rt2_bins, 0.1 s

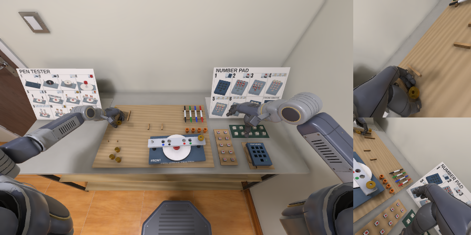R 439 -257 210, 0 0 -100, 93 37 0, 96, tips 15 -12 123, 21 106 124, 4 106 125, -13 107 122, -28 104 102. L 581 346 25, 0 0 -100, -94 34 0, 42, tips 15 -18 124, 24 -75 125, 6 -75 125, -10 -40 66, -21 -39 60. Base. Head 0 52. Camera 109 0 673, 62 0 -79, 0 -100 0

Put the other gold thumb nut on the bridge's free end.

0 128 128 128 128 128 128 0 128 128 128 128 128 128 128 128 128 128 128 128 128 128 128 128 128 128 128 128 128 168 128 128 128 128 128 128 128 128 128 128 128 128 128 128 128 128 128 128 128 128
